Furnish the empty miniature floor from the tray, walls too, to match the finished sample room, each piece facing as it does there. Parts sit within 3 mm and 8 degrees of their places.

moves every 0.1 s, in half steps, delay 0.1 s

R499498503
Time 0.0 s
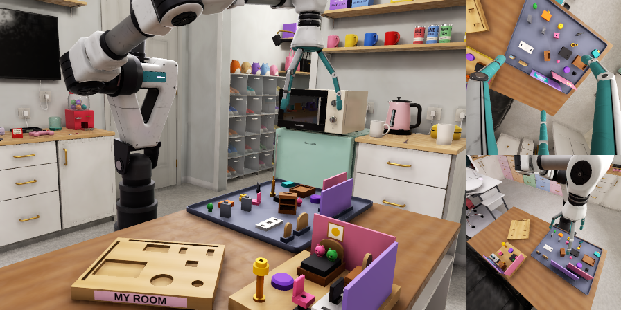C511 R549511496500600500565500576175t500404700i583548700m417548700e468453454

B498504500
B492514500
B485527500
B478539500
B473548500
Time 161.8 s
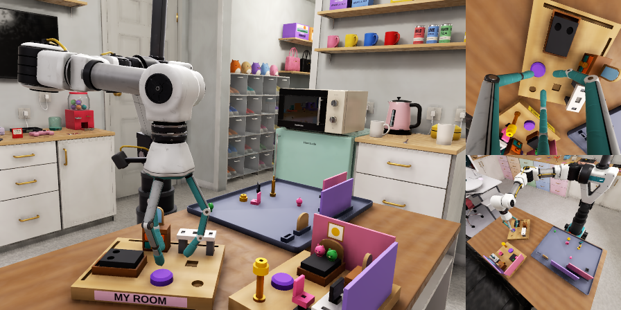C511 R478571402500600500534500594048t500470699i526515699m473515699e399491450

R580484625e531492499
R582490629500502500500e538492500
R583494630e546494501
R583496630502502499500e553498501
R583498630e558496503
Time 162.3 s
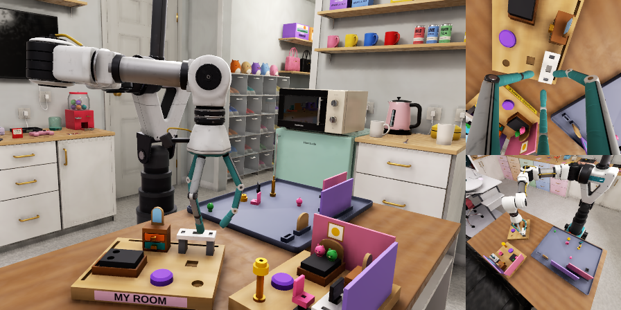C511 R494568425500600500535500594048t500470699i526515699m473515699e406489450

R582498629502504499500
R582498629
R582498629
R582498629500502500500
R583498630e589500518
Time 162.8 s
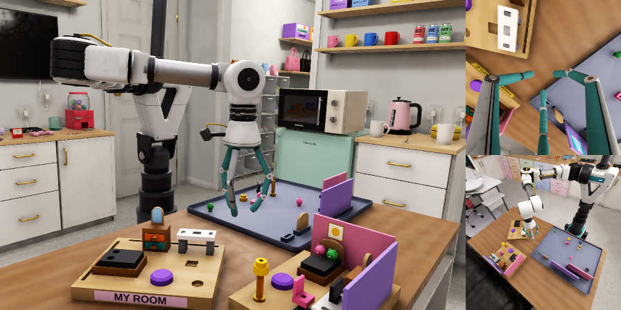C511 R510568450500600500537500593048t500470699i526515699m473515699e420489451

R583496630500502500500e589494523
R583496630
R582496629502502499500
R582498629502504499500
R582498629e600502544
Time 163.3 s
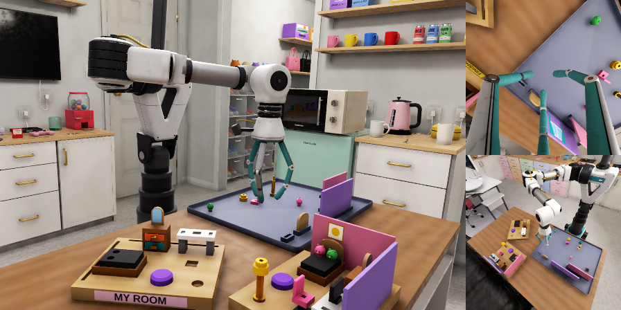C511 R527568474500600500538500593048t500470699i526515699m473515699e439488457

R582498629e601500550
R582496629499502498500e603498556
R582498629499502498500e602502564
R581498627e597504568
R577498620e592504571
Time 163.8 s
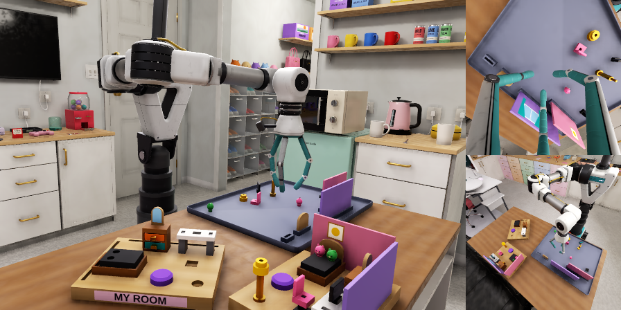C511 R543568499500600500540500592048t500470699i526515699m473515699e460488468

R564498604502502499500
R550498582
R533506553
R519514531499502498500
R508530516
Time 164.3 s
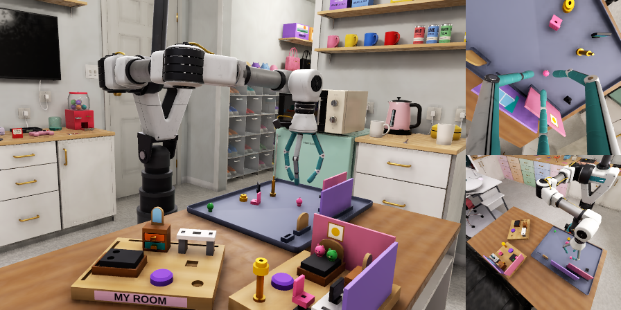C511 R555569516500600501540499591048t500470699i526515699m473515699e471489478

R504544507
R500548504500500500500
R499544503
R499530503
R499518503
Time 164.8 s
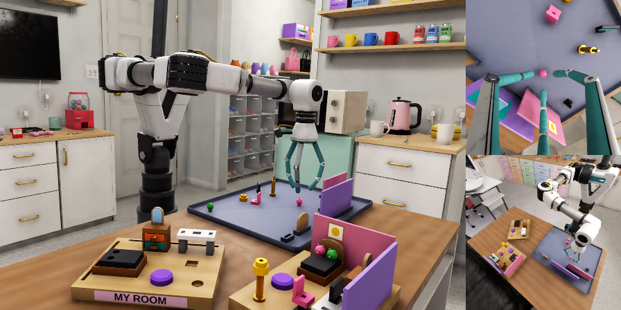C511 R555577517500600501541499591048t500470699i526515699m473515699e472494478

hold
hold
hold
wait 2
R499504503500502500500t500504500i496497500m504498500
R499514503500504500500
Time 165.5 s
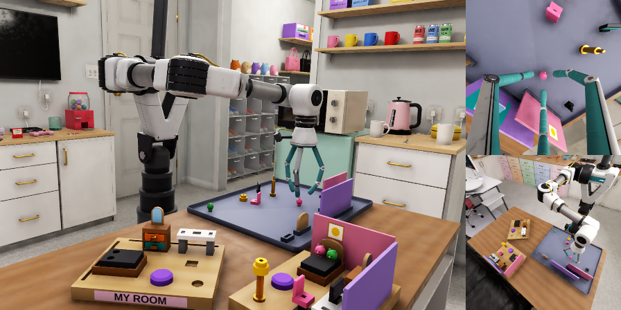C511 R555579517500600501541499591047t500470699i526515699m474515699e472495478

R499528503498506501500t500504500i496497500m504498500
R498538501498506501500t500504500i496498500m504498500e505516504
R499536503t500504500m504498500
R499528503i495498499m504497499
R499514503i499500500m501499500
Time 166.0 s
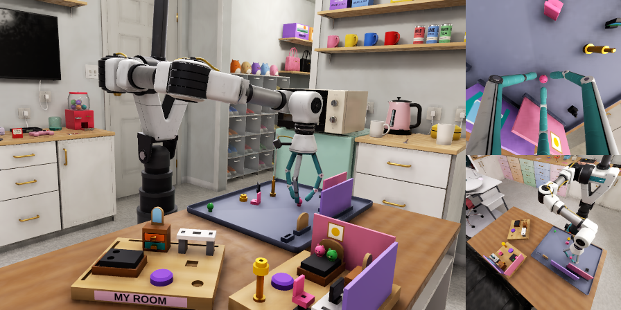C511 R555585517500600500544500590032t500477699i519511699m481511699e473497479

Rt500502499i496498499m503498499
Rt500507498i492495498m508495498
Rt500501500i499499500m501499500
Rt500498501i504502501m497502501
hold
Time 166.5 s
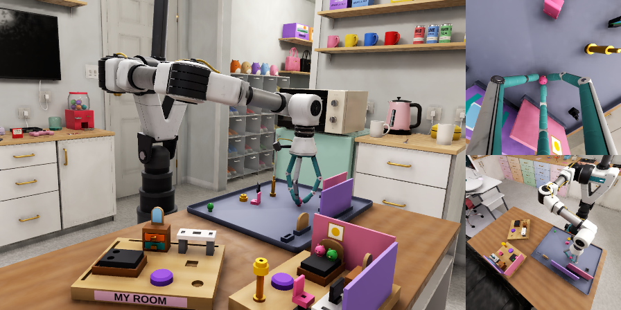C511 R555586517500600500544500590025t500480699i516509699m484509699e473498479

Rt500501501i499499501m501500501
Rt500508500i494497500m507496500
Rt500501500i498499500m502499500
Rt500506499i493496498m507496498
Rt500503500i497498500m503499500
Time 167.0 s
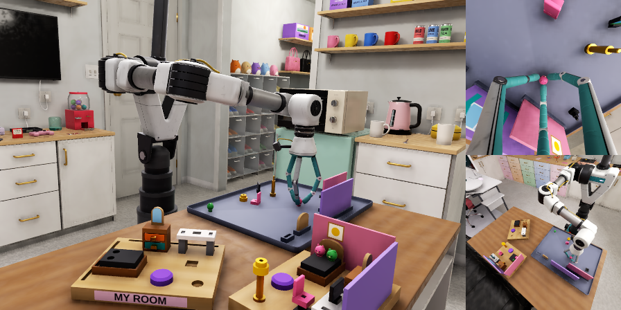C511 R555586517500600500544500590020t500483699i514508699m486508699e473498479

Rm503498501
Rt500501500i499499500m501499500
Rt500504498i493496497m507495497
Rt500506497i490494495m509494495
R499492503500502500500i491495496m509495496
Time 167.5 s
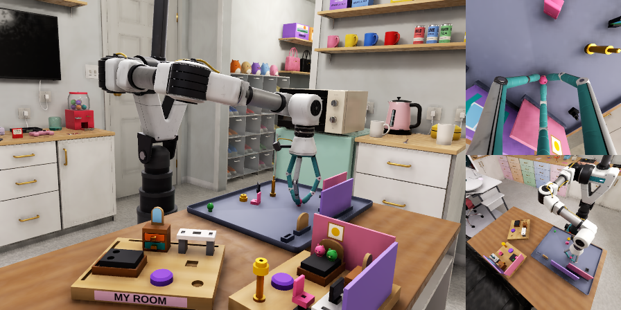C511 R555586517500600500544500590015t500485699i512507699m489506699e473498479

R498480501500504500500t500508498i490495497m510495497
R492458493500512500500m509495497
R481436481500522500500
R464418462500534500500
R449408446500544500500e441448450
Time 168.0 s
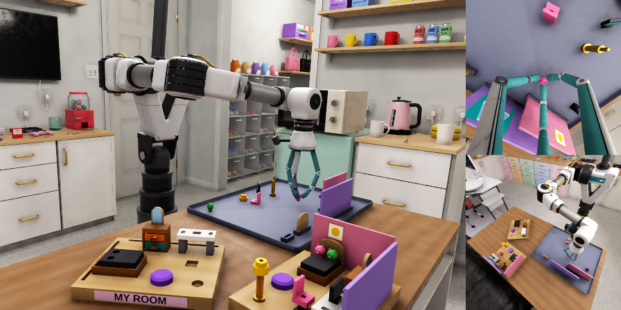C511 R553578514500600500553500585014t500486699i512507699m489507699e469494476

R435404433500550500500e429444443
R428404425500552500500e419444441
R425410422501554502500
R425420420501554502500
R426440421499554503500
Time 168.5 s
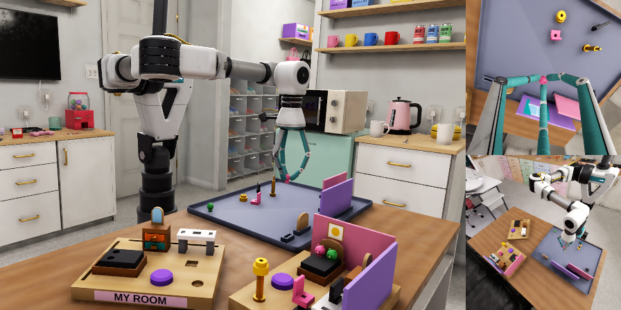C511 R539560499501600500579499562014t500486699i512507699m489507699e454483464

R425462422499554503500
R425480422498554501500e415490459
R424492421500554500500e411494461
R424496421500552500500e411494466
R424498421501552502500
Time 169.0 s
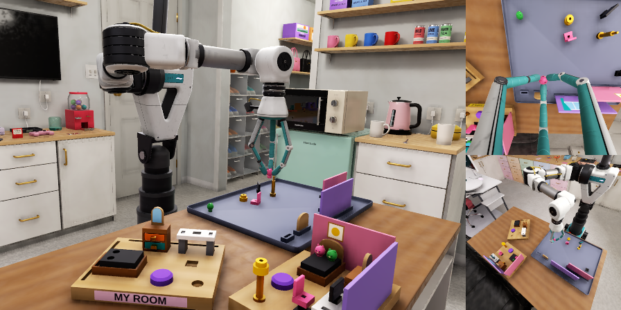C511 R525556483501600500596499529014t500486699i512507699m489507699e436481456

R426496421499552503500
R426498421499554503500
R426498421498554501500
R424498421498554501500
R424498421500554500500
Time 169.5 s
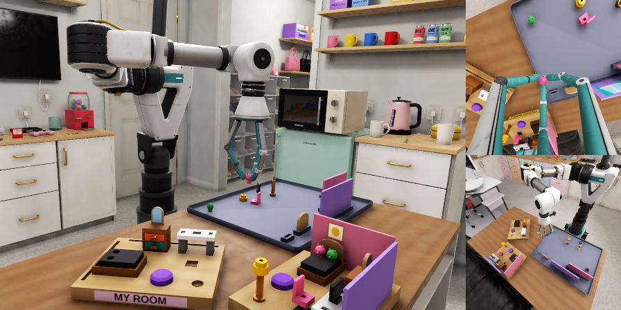C511 R510556467500600500600500494014t500486699i512507699m489507699e419481452

R424498421500554500500e410504489
R425498420500554500500e417504492
R426498421498554501500e420506495
R426496421498554501500e424508497
R426496421498552501500e423508500
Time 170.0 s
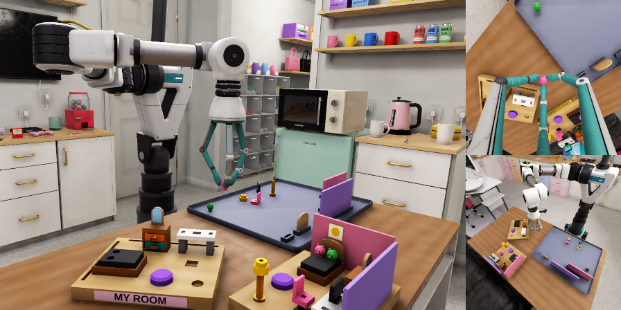C511 R495556452500600500591500458014t500486699i512507699m489507699e403482450

R424496421498552501500i490494496m510495496e428510502
R424498421500552500500e428508505
R424498421500554500500
R425498420500554500500
R424496421498554501500
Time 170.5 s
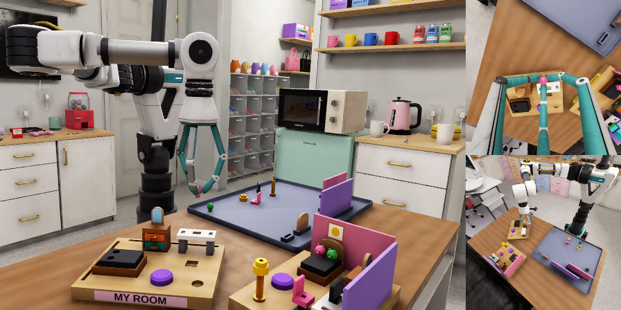C511 R480556435500600500570500429014t500486699i512507699m489507699e389484451

R426498421498554501500
R426498421498554501500
R425498422498554501500
R424496421498554501500e456506510
R424496421500552500500e460504510
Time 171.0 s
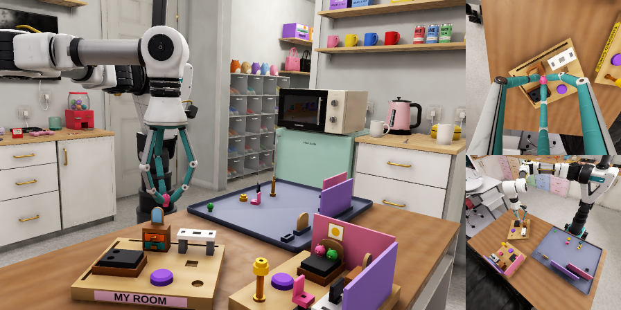C511 R465556420500600500540500408014t500486699i512507699m489507699e379486453

R426496421500552500500e466504509
R427496423500554500500e472504508
R433496429498552501500
R440498439498550501500
R455502454498540501500
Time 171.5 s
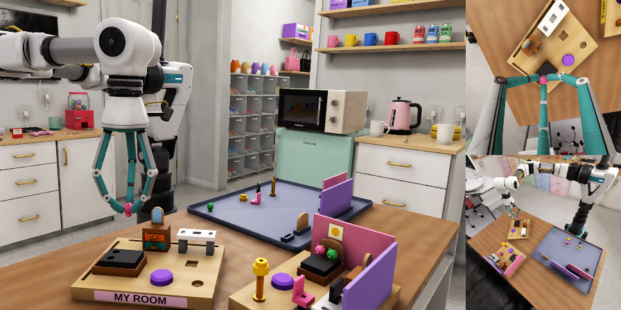C511 R452556405500600500505500400014t500486699i512507699m489507699e374486454

R471510470498530501500
R485530485
R493548495
R496564502t500506499i489495496m509494497
R497568504
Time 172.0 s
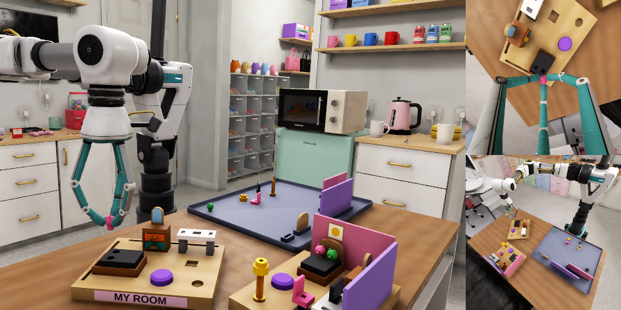C511 R448563400499600500492500400014t500486699i512507699m489507699e373489455

R499558503
R499546503
R499530503
hold
R500506504
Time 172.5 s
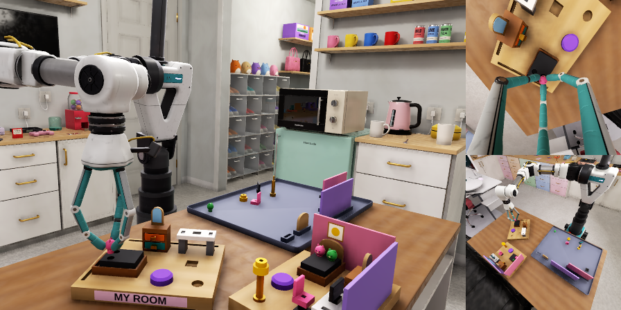C511 R448572400499600500492500400014t500486699i511507699m488507699e373491455

hold
R499500503502500499500
R499498503
hold
hold
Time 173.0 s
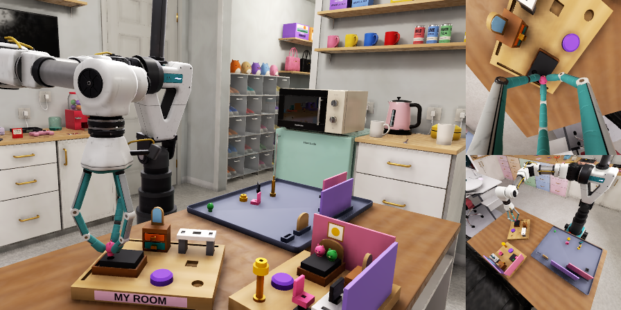C511 R448573400500600500492500400014t500486699i511507699m488507699e373491454

hold
R499498503500508500500
R499498503498514501500
R499500503498520501500e504494500
R499500503500522500500i490494496m511495496
R499502503499518498500
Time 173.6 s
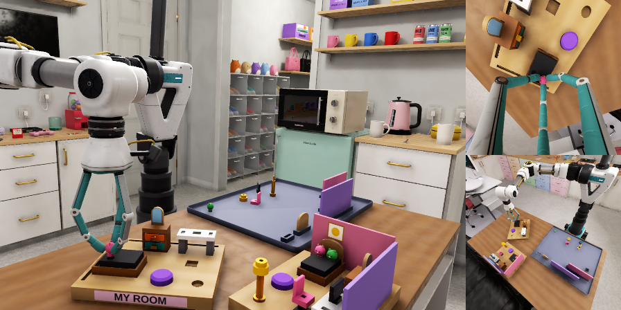C511 R448573400499600500484500401014t500486699i511507699m489507699e373491455

R499504503
R501506502
R499508503
R499508503
R499508503
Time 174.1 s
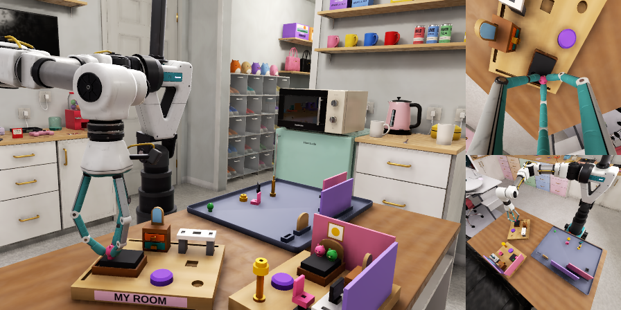C511 R447575400500600500479500402014t500486699i512507699m489507699e373491455

hold
hold
hold
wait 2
Rt500504498i495497498m505497498
Rt500499500i500500501m500500501
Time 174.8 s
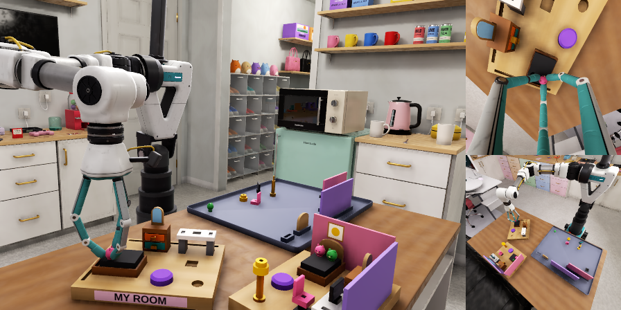C511 R447576400500600500479500402014t500486699i512507699m489507699e373491455

Ri501500500m499500500
Rt500498501i501501500m499501500
Rt500498500i502501499m498501499
Rt500497500m498502500
Rt500495500i505503500m495503500
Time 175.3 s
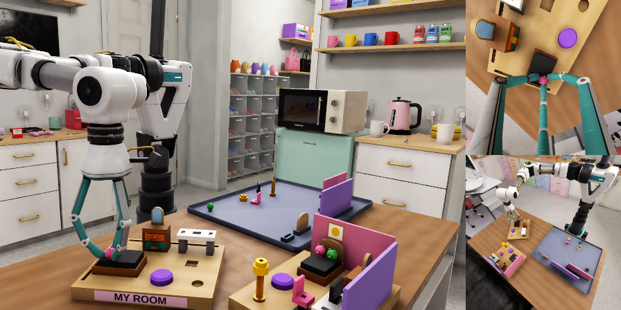C511 R447576400500600500479500402021t500482700i514508699m486508699e373491455

Rm495503501
hold
hold
R499492503m499500500
R499486503
R500468504500498500500
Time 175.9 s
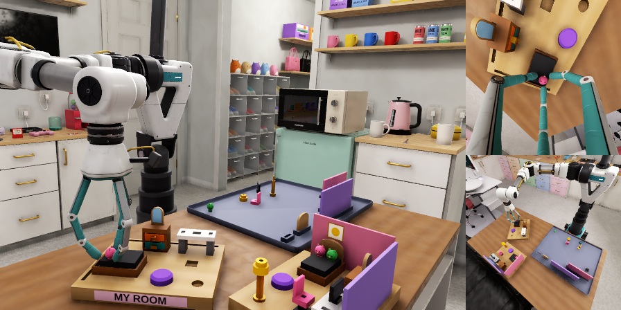C511 R447575400500600500479500402030t500478700i518511699m481511700e373491455

R502446508500492500500
R508426519500482500500
R512412535500468500500
R517414550501456502500
R521428561501450502500
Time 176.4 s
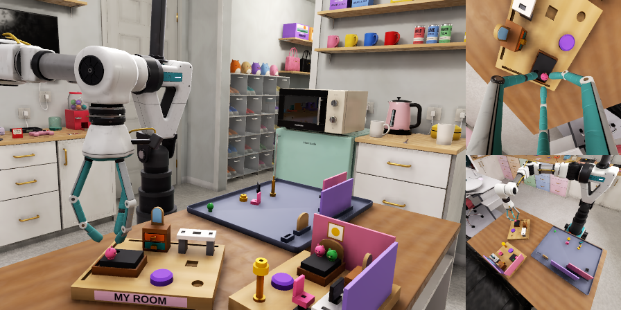C511 R449564403500600500490500401030t500478700i518511699m481511700e371489455

R525448568501448502500
R527468572500448500500
R528482574500446500500
R528492574500446500500
R528496574500446500500e504494498
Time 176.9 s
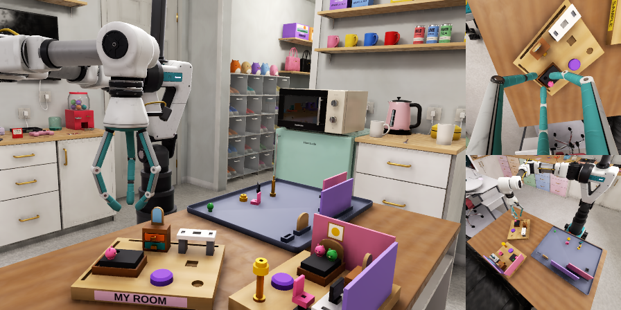C511 R454556416500600500525500403030t500478700i518511699m481511700e370488456

R528498574500446500500
R528496574500446500500
R528496574500446500500
R528496574500448500500
R528498574501448502500
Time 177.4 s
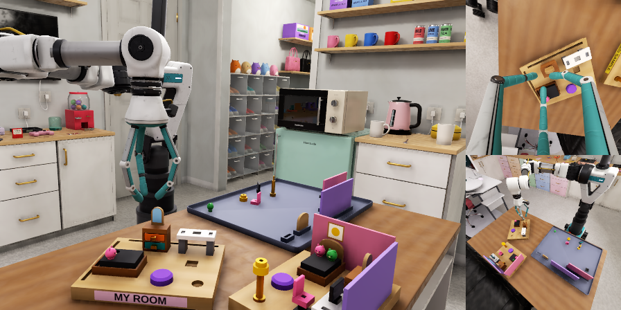C511 R459556429500600499558499419030t500478700i518511699m481511700e371487455

R528498574501446502500
R528498574502446499500
R526498574502446499500
R526498574502446499500
R529498575500446500500e520494494
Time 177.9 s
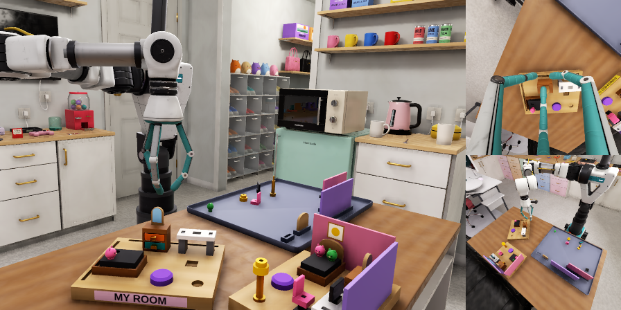C511 R465556443500600500583500445030t500478700i518511699m481511700e374487454

R529498575500448500500e524492494
R528496574500448500500e524492494
R526496574500446500500e524494494
R526498574500446500500e528494494
R528498574500446500500e530496493
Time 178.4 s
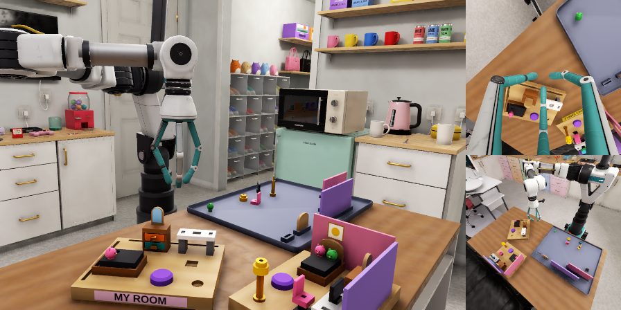C511 R471556457500600499597500478030t500478700i518511699m481511700e380485453

R528498574500446500500e537494494
R528498574500446500500e537494494
R528496574500446500500
R528498574500448500500
R528498574500448500500
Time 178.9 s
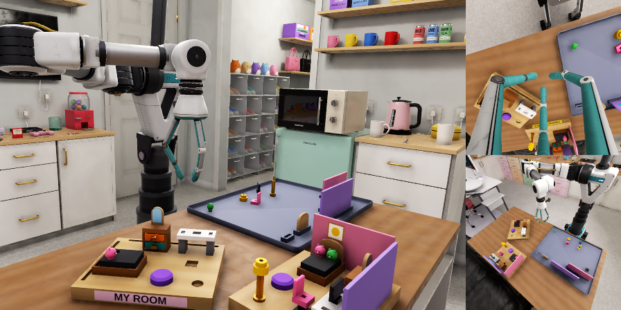C511 R477556472500600499598500518030t500478700i518511699m481511700e388483451

R528498574501446502500
R526496574501446502500
R526496574500446500500
R527500572502448499500
R527504572502446499500e550492501
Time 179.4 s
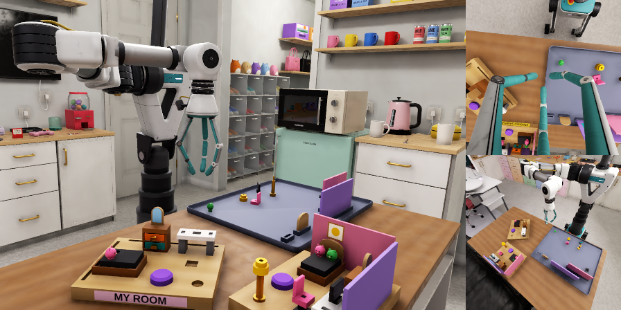C511 R482556485500600499587501549030t500478700i518511699m481511700e399482450

R524516566500448500500e546502498
R522536558500452500500e545512499
R515560544500460500500e532532497
R511576528500472500500e520540496
R505582518e509544495
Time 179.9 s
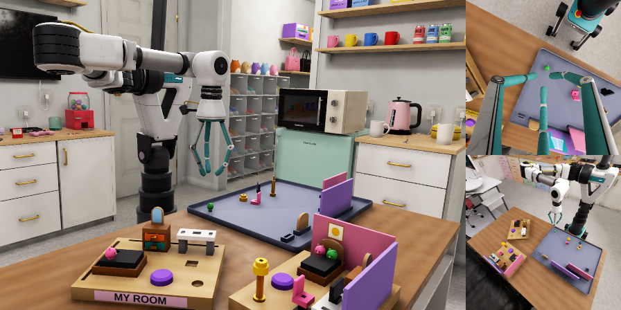C511 R486562496500600499567501574030t500478700i518511699m481511700e408484450

R500578509500492500500
R500568504
R499554503
R499538503
R500522504
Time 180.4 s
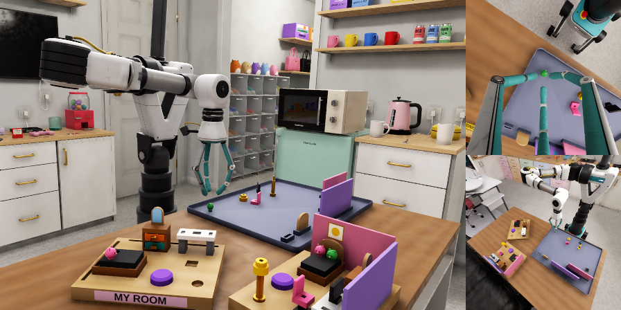C511 R487577497500600500563501577030t500478700i518511699m481511700e410491450

R500510504
hold
hold
hold
hold
